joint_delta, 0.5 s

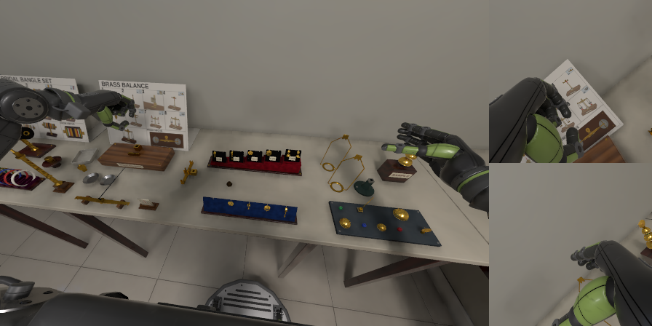R joints -4 46 31 137 51 -57 95, 451 -322 310, 68 70 -20, 72 -70 0, 96, tips 15 -12 123, 21 106 124, 4 106 125, -13 107 122, -28 104 102. L joints 20 79 2 109 77 -56 11, 501 411 271, 37 -7 -93, -91 17 -37, 6, tips 18 -32 106, 18 -63 108, 6 -43 74, -10 -40 66, -22 -40 59. Torso joints 444. Base. Camera 100 8 553, 68 8 -73, 11 -99 0

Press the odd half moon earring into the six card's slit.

R496499506498505502496500t500500500 L502501499504498499505501t500500500i500500500m500500500r500500499l501500499 B541613499
